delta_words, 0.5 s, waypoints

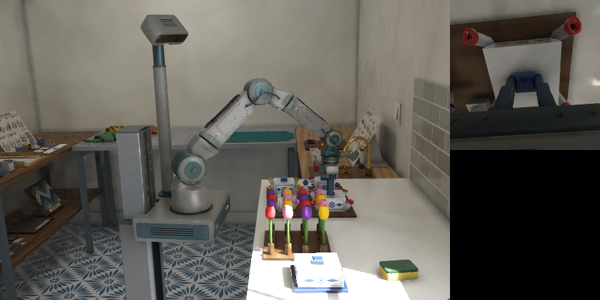R 403 615 1828, 0 100 1, -9 1 -100, 30. Base. Camera 1608, -1 23 97, 100 4 0

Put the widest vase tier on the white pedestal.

R right 13 up 75 near 56 cw 1 close 30 B500500500
